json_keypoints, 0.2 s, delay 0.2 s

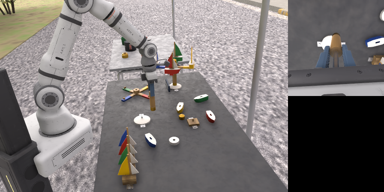R 461 -249 176, 1 0 -100, -71 -70 0, 26. Base. Camera -477 -873 737, 72 52 -46, 54 -83 -9
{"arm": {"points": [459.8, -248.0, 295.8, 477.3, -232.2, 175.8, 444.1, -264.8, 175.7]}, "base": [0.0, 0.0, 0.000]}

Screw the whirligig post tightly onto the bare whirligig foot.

{"arm": {"points": [437.5, -189.2, 271.0, 444.2, -181.4, 151.0, 430.8, -196.3, 151.0]}, "base": [0.1, 0.0, 0.000]}
